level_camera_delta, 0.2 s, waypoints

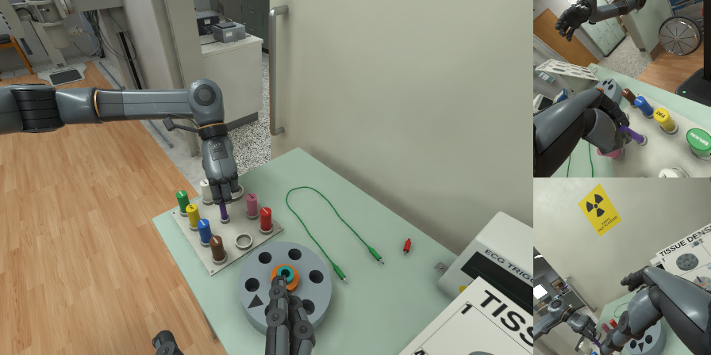R -43 274 100, -29 29 91, 94 -11 33, 96, tips 17 -13 122, 29 106 123, 6 107 125, -18 107 121. L -116 458 443, 0 100 2, -33 -1 94, 6, tips 17 -34 123, 24 -58 124, 6 -55 125, -13 -41 62. Base. Camera 554, -1 67 74, 100 2 0

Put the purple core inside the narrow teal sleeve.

R500500500 L502448497500501500494t503475489i499512496m500513493r500499496 B500500500
